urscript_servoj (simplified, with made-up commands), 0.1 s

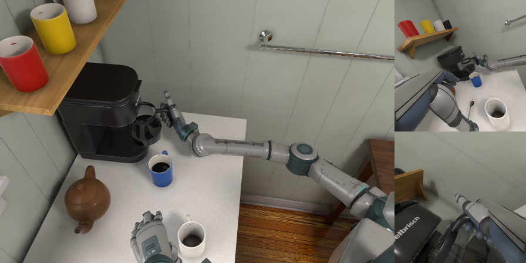R joints 84 18 99 53 -34 45 3, 860 -90 1063, 82 55 19, 55 -83 4, 0, tips 65 96 80, 21 34 69, 5 28 58, -11 25 51, -27 27 51. L joints 143 78 82 103 92 89 168, 470 253 1174, 13 -36 -93, -89 36 -26, 93, tips 15 10 122, 21 -103 119, 4 -105 123, -13 -106 119, -28 -102 98. Torso joints 678. Camera 239 427 1870, 41 -51 -76, -78 -62 0
right: servoj([1.4598, 0.3216, 1.7200, 0.9296, -0.6004, 0.7857, 0.0545])
right: rq_move(255)
right: set_thumb([0.065, 0.096, 0.080])
right: set_index([0.021, 0.034, 0.069])
right: set_middle([0.005, 0.028, 0.058])
right: set_ring([-0.011, 0.025, 0.051])
right: set_little([-0.027, 0.027, 0.051])
left: servoj([2.4896, 1.3657, 1.4280, 1.7940, 1.6112, 1.5541, 2.9385])
left: rq_move(0)
left: set_thumb([0.015, 0.010, 0.122])
left: set_index([0.021, -0.103, 0.119])
left: set_middle([0.004, -0.105, 0.123])
left: set_ring([-0.013, -0.106, 0.119])
left: set_little([-0.028, -0.102, 0.098])
set_torso([0.678])

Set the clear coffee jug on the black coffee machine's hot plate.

right: servoj([1.4787, 0.1704, 1.7169, 0.7214, -0.6090, 0.7557, 0.0898])
right: set_thumb([0.064, 0.096, 0.080])
right: set_index([0.022, 0.034, 0.064])
right: set_middle([0.005, 0.029, 0.055])
right: set_ring([-0.011, 0.027, 0.047])
right: set_little([-0.026, 0.029, 0.050])
left: servoj([2.4921, 1.3700, 1.4297, 1.7994, 1.6109, 1.5558, 2.9405])
